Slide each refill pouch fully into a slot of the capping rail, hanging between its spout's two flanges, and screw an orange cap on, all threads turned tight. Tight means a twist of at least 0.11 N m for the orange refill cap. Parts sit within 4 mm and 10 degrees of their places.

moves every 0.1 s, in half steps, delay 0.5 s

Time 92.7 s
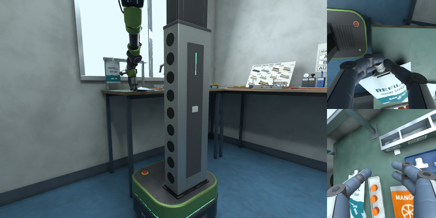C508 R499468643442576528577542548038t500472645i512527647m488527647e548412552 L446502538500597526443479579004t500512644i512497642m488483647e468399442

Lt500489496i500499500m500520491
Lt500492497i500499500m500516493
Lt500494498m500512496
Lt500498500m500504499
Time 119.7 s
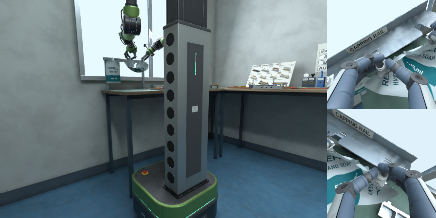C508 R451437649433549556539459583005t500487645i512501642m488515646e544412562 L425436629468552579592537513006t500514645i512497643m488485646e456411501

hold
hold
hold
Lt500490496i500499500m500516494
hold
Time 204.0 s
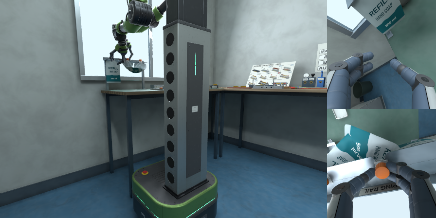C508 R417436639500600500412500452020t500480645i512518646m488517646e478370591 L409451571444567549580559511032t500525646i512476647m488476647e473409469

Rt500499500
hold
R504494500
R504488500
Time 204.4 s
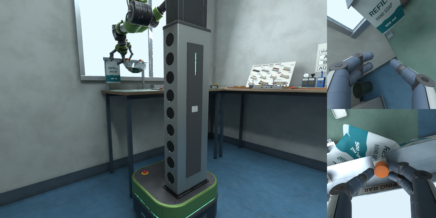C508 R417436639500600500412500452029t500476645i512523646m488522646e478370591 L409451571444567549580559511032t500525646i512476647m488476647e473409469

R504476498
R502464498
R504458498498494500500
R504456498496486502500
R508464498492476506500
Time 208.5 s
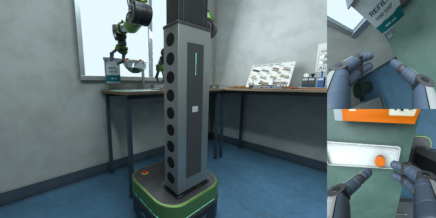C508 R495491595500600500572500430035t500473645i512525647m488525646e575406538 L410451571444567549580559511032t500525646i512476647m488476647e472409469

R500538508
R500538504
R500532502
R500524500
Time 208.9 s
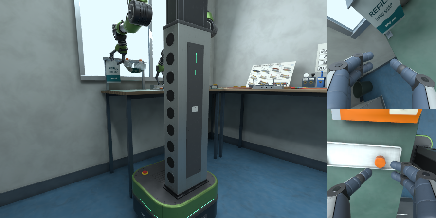C508 R495492595500600500572500430035t500473645i512525647m488525646e575406538 L410451571444567549580559511032t500525646i512476647m488476647e472409469

hold
hold
hold
hold
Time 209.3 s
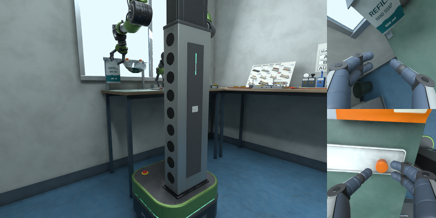C508 R495498596500600500572500430035t500473645i512525647m488525646e572407539 L410451571444567549580559511032t500525646i512476647m488476647e472409469

R502502498t500508500i500492500m500492500
R502506498t500501500i500499500m500499500
Rt500506499i500495499m500495499
R502502500t500504500i500495500m500495500
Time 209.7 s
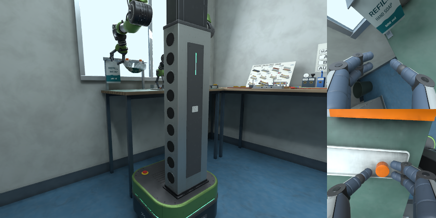C508 R495500596500600500572500430035t500473645i512525647m488525646e572407540 L410451571444567549580559511032t500525646i512476647m488476647e472409469

Ri500495500m500496500
Rt500503501m500496501
Rt500501500i500499500m500499500
R500498498t500507497i500495498m500495498
R500488498t500512494i500491496m500491496
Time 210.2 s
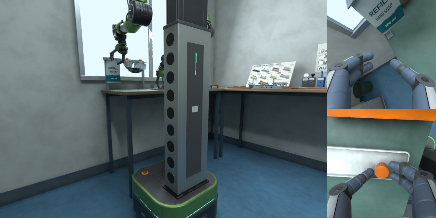C508 R495501596500600500572500430024t500479645i512520646m488520646e571407540 L410451571444567549580559511032t500525646i512476647m488476647e472409469

R500474498t500514494i500489496m500490496
R500456500500500498500i500489496m500489496
R496440500t500512496
R478422505498498498500
R457410508498496498500
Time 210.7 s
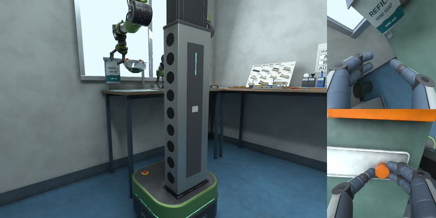C508 R495501596500600500572500430019t500482645i512518646m488518646e572407540 L410451571444567549580559511032t500525646i512476647m488476647e472409469

R431406512498492500500
R409410513500490500500
R395416514500490502500
R389418516500490504500
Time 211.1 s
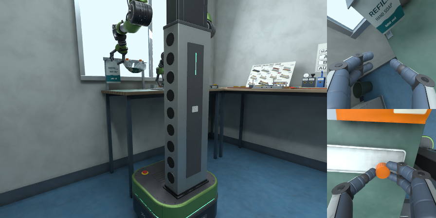C508 R494493596500600500572500430017t500483644i512518646m488517646e574407539 L410451571444567549580559511032t500525646i512476647m488476647e472409469

R387420516498492506500
R385422515498492506500
R385424513500492506500
R385426511500492506500
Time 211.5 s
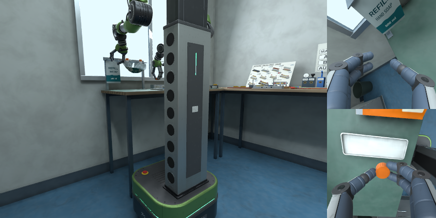C508 R482478598501600500575499434017t500483644i512518646m488517646e567409545 L410450571444567549580559511032t500525646i512476647m488476647e472409469

R385424511500492504500
R385424511500492504500
R387422512500492504500
R387422512500492504500
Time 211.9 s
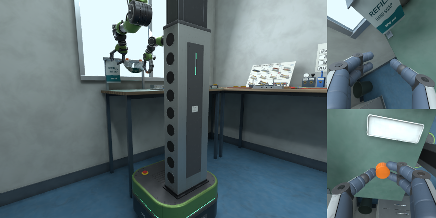C508 R463464601498600499578501437017t500483644i512518646m488517646e553412553 L410451571444567549580559511032t500525646i512476647m488476647e472409469

R387420512
R387422512502494502500
R387422516
R387424518502494500500
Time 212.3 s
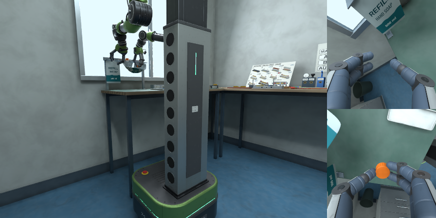C508 R442452604496600499581503441017t500483644i512518646m488517646e535411561 L409451571444567549580559511032t500525646i512476647m488476647e472409469

R384428523500496498500
R386434530500496496500
R396448538500498496500
R410460541502500494500
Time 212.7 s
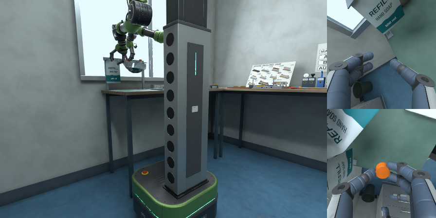C508 R423438606495600499583504444017t500483644i512518646m488517646e516405568 L409451571444567549580559511032t500525646i512476647m488476647e473409469

R434478540502502494500
R456488534
R479496523
R493498510500500500500
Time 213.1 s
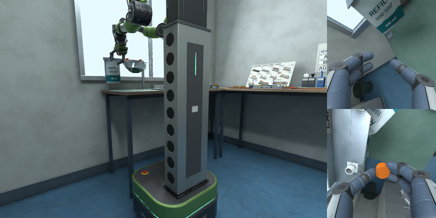C508 R402427611497600499584502447017t500483644i512518646m488517646e495393574 L409451571444567549580559511032t500525646i512476647m488476647e473409469

R502498502
hold
hold
R502516500500498502500
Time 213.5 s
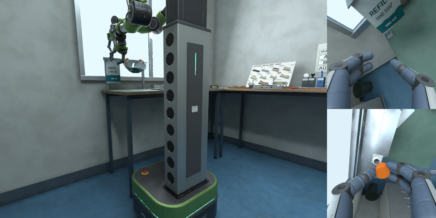C508 R390423617500600500584500446017t500483644i512518646m488517646e485384579 L409451571444567549580559511032t500525646i512476647m488476647e473409469

R500534502502496502500
R500546502502494500500
R502542500502494500500
R502532498
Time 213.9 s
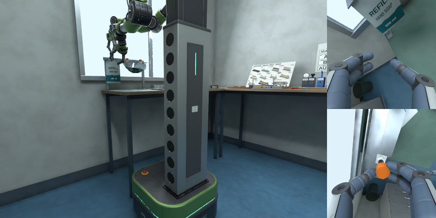C508 R390423618500600500584499446017t500483644i512518646m488517646e484383579 L409451571444567549580559511032t500525646i512476647m488476647e473409469

R504524498
R502518500
R502516500500502502500
R502510500500514502500
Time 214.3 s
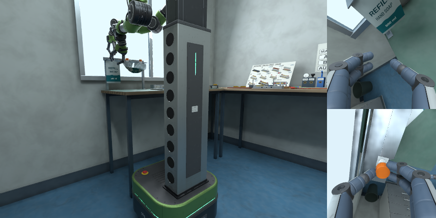C508 R389429618500600500586500449017t500483644i512518646m488517646e485384579 L409451571444567549580559511032t500525646i512476647m488476647e473409469

R504504500500534500500
R504498500500562500500
R504498500500586500500
R504500500500600500500
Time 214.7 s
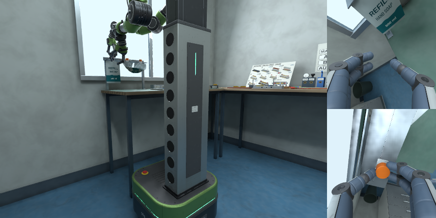C508 R389433618500600501586500449017t500483644i512518646m488517646e486384579 L409451571444567549580559511032t500525646i512476647m488476647e473409469

R504500500502606500500
R504500500502608500500
R504498500502604500500
R504498500502588502500
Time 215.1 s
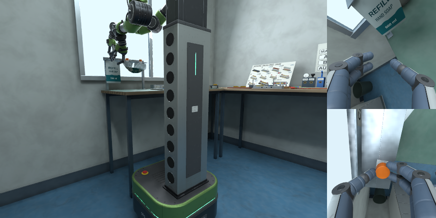C508 R390434618500600500567500426017t500483644i512517646m488517646e483383577 L409451571444567549580559511032t500525646i512476647m488476647e473409469

R504498500502566502500
R504498500502538500500
R504498500500518500500
hold
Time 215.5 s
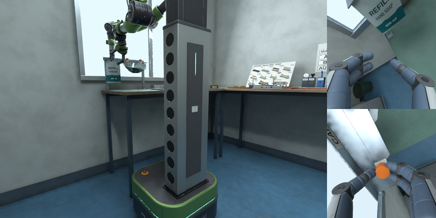C508 R390434618500600500511500401017t500483644i512517646m488517646e475373577 L409451571444567549580559511032t500525646i512476647m488476647e473409469

hold
hold
hold
R504498500500496502500t500507498i500492498m500493498
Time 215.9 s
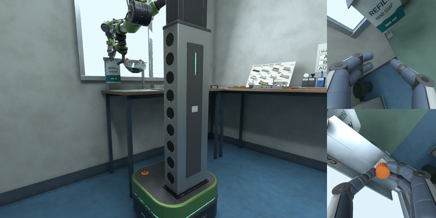C508 R390434618500600501481501402017t500483644i512517646m488517646e469364578 L409451571444567549580559511032t500525646i512476647m488476647e473409469

R504498500500490502500t500502500i500498500m500498500
R504498500500478504500t500499500i500501500m500501500
R504500500500464504500t500498500i500502500m500502500
R504500498499434510500t500497500i500503500m500504500
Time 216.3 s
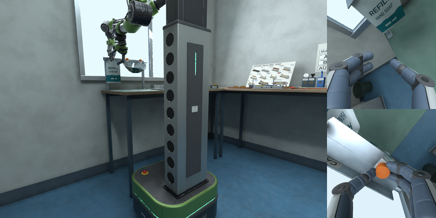C508 R390434618500600500480500402017t500483644i512517646m488517646e469364578 L409451571444567549580559511032t500525646i512476647m488476647e473409469

R504500498497402514500t500496500i500504500m500504500
R506500498495380518500
R506498502493372520500t500497500i500503500m500503500
R506498502493382518500t500497500i500502500
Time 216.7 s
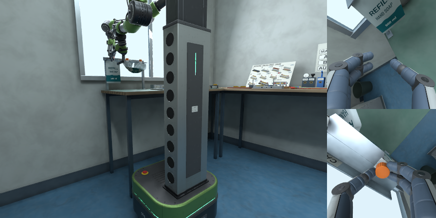C508 R390434618498600500491500400021t500481645i512519646m488519646e472370577 L409451571444567549580559511032t500525646i512476647m488476647e473409469

R502498504491400514500i500502500m500502500
R500498502493436510500
Rm500501500
R502498498500490502500
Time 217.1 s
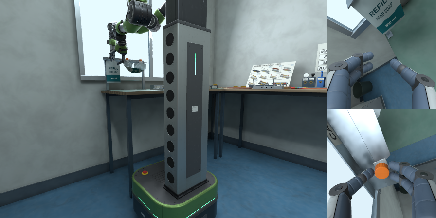C508 R390435618492599494551499414029t500477645i512523646m488522646e485385578 L409451571444567549580559511032t500525646i512476647m488476647e473409469

R504498498500498500500
hold
hold
hold
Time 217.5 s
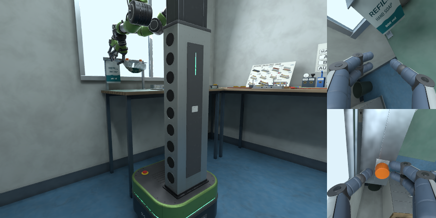C508 R390435619490598486584501446033t500475645i512524646m488524646e489387582 L409451571444567549580559511032t500525646i512476647m488476647e473409469

R502498500500504500500t500503500i500496500m500496500
R502498500500508500500
R502498498500510500500t500503500i500496500m500496500
R504498498500512500500t500503500i500496500m500496500
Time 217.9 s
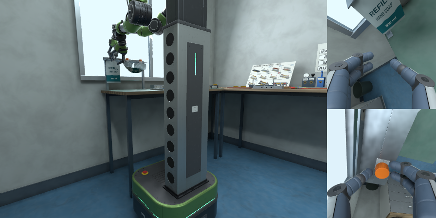C508 R390434618490599486584501446033t500475645i512525646m488524646e489387582 L409451571444567549580559511032t500525646i512476647m488476647e473409469

R504500498500532500500t500503500i500496500
R504500498500556500500t500501500i500500501m500501500
R504500498500580500500t500503499i500497499m500497499
R504498498500596500500t500509497i500493498m500492498
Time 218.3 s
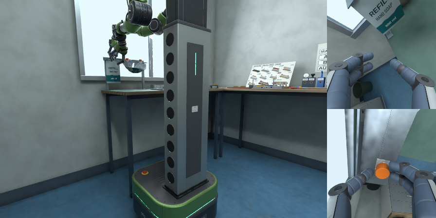C508 R390434619490598486583500444027t500477645i512521646m488521646e489387581 L409451571444567549580559511032t500525646i512476647m488476647e473409469

R504498498502604500500t500515494i500487495m500487496
R502496496502606500500t500515494i500489496m500488496
R502496498502606500500t500514495m500488496
R500496498502606502500t500513496
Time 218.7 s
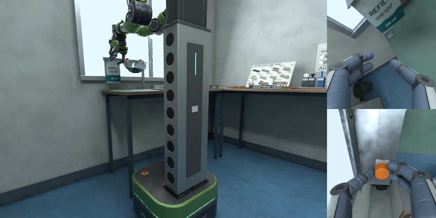C508 R390435618487598489564500423023t500480645i512519647m488520646e489387579 L409451571444567549580559511032t500525646i512476647m488476647e473409469

R500498498500606502500t500512496
R500498498500602500500i500491497
R502496498500588500500t500511496m500489496
R500496498500568500500i500492498m500490497
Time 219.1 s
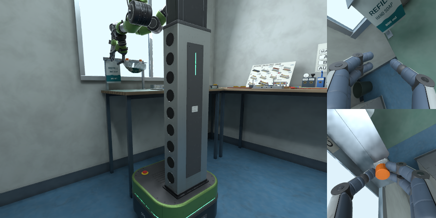C508 R390435618483598498508500400017t500483644i512516646m488517646e484384576 L409451571444567549580559511032t500525646i512476647m488476647e473409469

R502496500500542500500t500510497
R502496500i500493498
Rt500509497m500491497
Ri500494498
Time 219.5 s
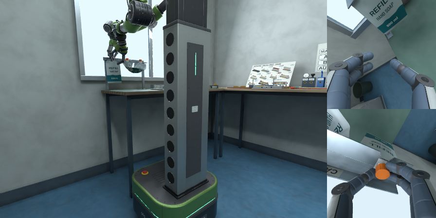C508 R390435618484598509450500413017t500482644i512516645m488517646e473372575 L409451571444567549580559511032t500525646i512476647m488476647e473409469

Rt500508497m500492497
Rt500506498i500496499m500494498
R502498500500496500500t500502499i500498499m500498499
R502498500500490500500t500499500i500501500m500501500
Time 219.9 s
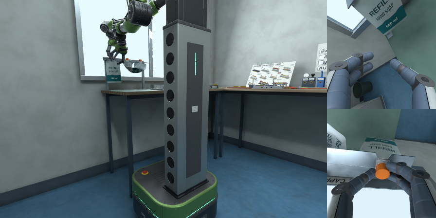C508 R390435618487598512435500424018t500482644i512516646m488517646e469365576 L409451571444567549580559511032t500525646i512476647m488476647e473409469

R502498500500480500500t500498500i500502500m500502500
R502498500498466502500t500497500i500503500m500503500
R504498502498440502500t500497500i500504500m500504500
R506500502498414500500t500495500i500506500m500505500
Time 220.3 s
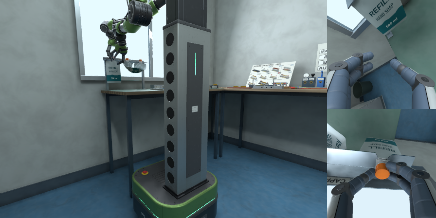C508 R390435618487598512435501424019t500481644i512517646m488518646e469365576 L409451571444567549580559511032t500525646i512476647m488476647e473409469

R506500502500396500500m500504500
R506498500502390500500t500497501i500504501m500503500
R504498500502388502500
R504498502500386502500
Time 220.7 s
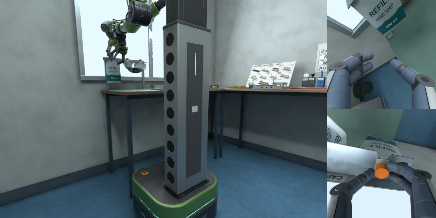C508 R390435618485598509450500413025t500478645i512520646m488521646e473371576 L409451571444567549580559511032t500525646i512476647m488476647e473409469

R502498502500386500500
R502498504500388500500
R502498502502400502500
R502498502500418502500
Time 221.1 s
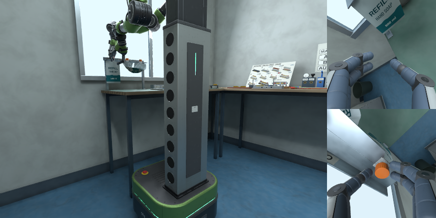C508 R390435618483599498511500401034t500474645i512525647m488525646e484384576 L409451571444567549580559511032t500525646i512476647m488476647e473409469

R502498500500446502500
hold
hold
hold
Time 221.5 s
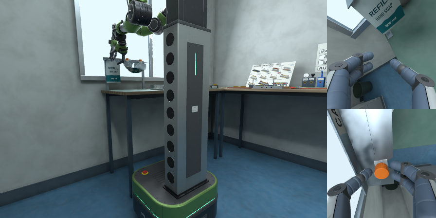C508 R390435618488599488570500428034t500474646i512525647m488525646e489387580 L409451571444567549580559511032t500525646i512476647m488476647e473409469

hold
R504498500500504500500t500505500i500495500m500495500
R502498500500508500500
R502498500500510500500t500505500i500495500
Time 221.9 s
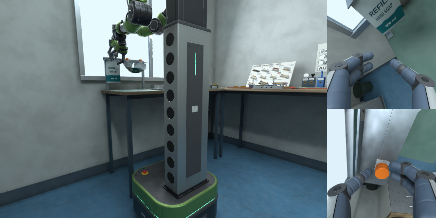C508 R390435618490598486585500447034t500474646i512525647m488525646e489387582 L409451571444567549580559511032t500525646i512476647m488476647e473409469

R502498498500512500500t500502500i500498500m500499500
R504498498500532500500t500505498i500496499m500497499
R504498498500556500500t500502500i500497500m500497500
R506498498500582500500t500505498i500496499m500496499
R504498496502596500500t500511497i500492498m500492498
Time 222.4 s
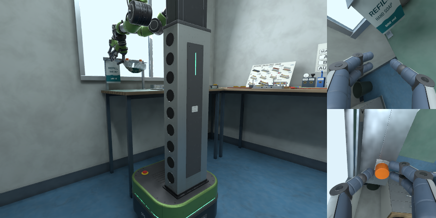C508 R390435618490598486583500444025t500478646i512521647m488521646e489387582 L409451571444567549580559511032t500525646i512476647m488476647e473409469

R504498496502604500500t500515494i500490496m500489496
R502498496502606500500t500512495i500492497m500490497
R502498498500606500500t500511496
R500498496500606500500t500509497i500493498m500491497
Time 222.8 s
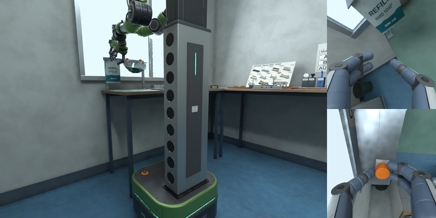C508 R390435618487598489564500423021t500481645i512518647m488519646e489387579 L409451571444567549580559511032t500525646i512476647m488476647e473409469

R500498496500606500500
R500498496502604500500t500508497m500492497
R502498498502588500500i500494498
R500498498500568500500t500507498
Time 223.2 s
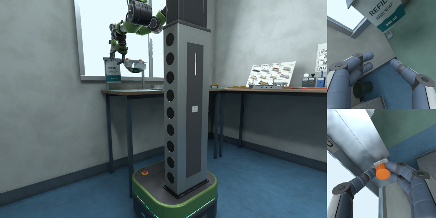C508 R390435618483598498508500400017t500483644i512517646m488519646e484384576 L409451571444567549580559511032t500525646i512476647m488476647e473409469

R500498500500542500500t500508498
hold
Rt500509497m500493498
R502498500
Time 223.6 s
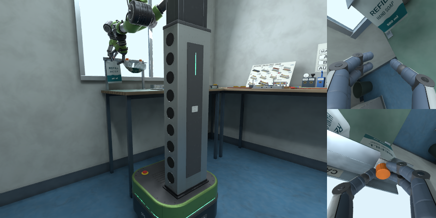C508 R390435618484598509450500413018t500483644i512517646m488518646e473372575 L410451571444567549580559511032t500525646i512476647m488476647e473409469

hold
hold
R502498500498494500500t500507498i500496500m500495499
R502498500498490500500t500503500i500499500m500498500
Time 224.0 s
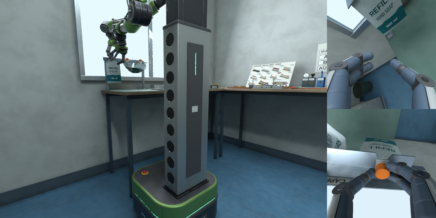C508 R390435618487598512435501424018t500482645i512517646m488518646e469364576 L409451571444567549580559511032t500525646i512476647m488476647e473409469

R502498500498478500500t500499500i500501500m500501500
R502498500500464500500t500498500i500502500m500502500
R504500500500436500500t500497500i500503500m500503500
R504500500500412500500t500496500i500504500m500504500
R506500502500394500500t500495500i500506500m500504500
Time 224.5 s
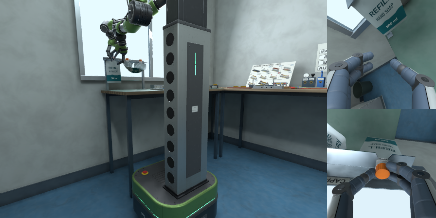C508 R390435618487598512437501423019t500482645i512517646m488518646e469365576 L409451571444567549580559511032t500525646i512476647m488476647e473409469

R506498502500388502500m500504500
R506498502500388502500
R504498502500388500500
R502498502500386500500
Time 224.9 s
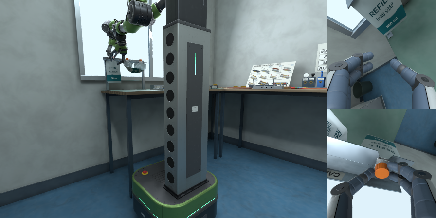C508 R390435618484599507464500407025t500478645i512520646m488521646e476376575 L409451571444567549580559511032t500525646i512476647m488476647e473409469

R502498502500388500500
R502498502500402502500
R500496502500420502500
R502496500500450502500
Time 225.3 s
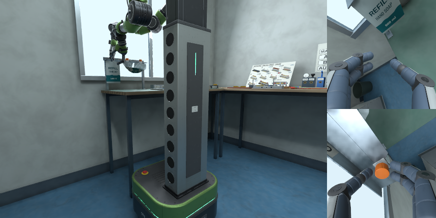C508 R390435618484599495529500404033t500474645i512525646m488525647e486386576 L409451571444567549580559511032t500525646i512476647m488476647e473409469

hold
hold
hold
hold
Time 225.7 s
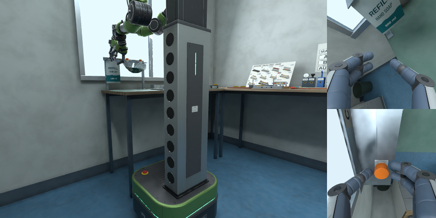C508 R390435618489599487578500437033t500474645i512525646m488525647e489387581 L409451571444567549580559511032t500525646i512476647m488476647e473409469

hold
R502500500500504500500t500502500i500499500m500498500
R502500500500508500500t500505500i500496500m500495500
R502498500500508500500
R504498500500512500500t500505500i500496500m500495500
